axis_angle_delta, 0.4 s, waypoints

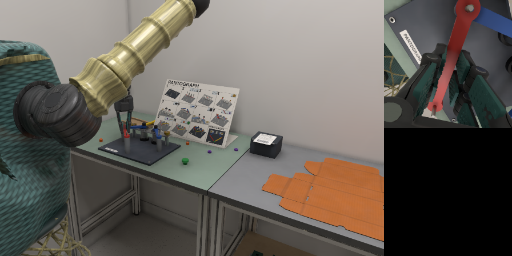R 571 -10 102, -1 0 -100, 69 -73 -1, 15. Base. Camera -446 -786 563, 86 37 -34, 41 -91 3

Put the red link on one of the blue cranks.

position: 0.0 0.0 0.1; rotation: 0.03 0.10 -0.99 0.5; gripper: 2.8
base: 0.0 0.0 0.0
